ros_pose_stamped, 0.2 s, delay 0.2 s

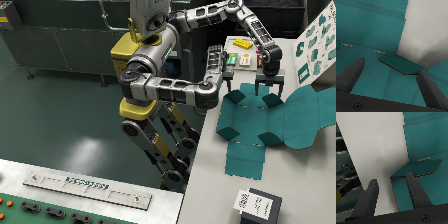R 338 71 86, 17 2 -99, 98 10 17, 45. L 535 90 92, 3 0 -100, 99 11 3, 86. Base. Camera 604 -1016 1072, -33 63 -70, 92 36 -11
right_pose: {position: {x: 0.3382, y: 0.0713, z: 0.0863}, orientation: {x: 0.667, y: 0.740, z: 0.064, w: 0.056}}
right_gripper: {position: 0.0445}
left_pose: {position: {x: 0.5352, y: 0.0902, z: 0.0920}, orientation: {x: 0.669, y: 0.743, z: 0.008, w: 0.011}}
left_gripper: {position: 0.0860}
base: {forward: 0.0000, left: 0.0000, turn_left: 0.000}

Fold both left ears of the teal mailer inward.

right_pose: {position: {x: 0.3847, y: 0.0745, z: 0.0732}, orientation: {x: 0.644, y: 0.713, z: 0.205, w: 0.187}}
right_gripper: {position: 0.0453}
left_pose: {position: {x: 0.5092, y: 0.0881, z: 0.0921}, orientation: {x: 0.670, y: 0.743, z: -0.001, w: 0.001}}
left_gripper: {position: 0.0850}
base: {forward: 0.0000, left: 0.0001, turn_left: 0.000}
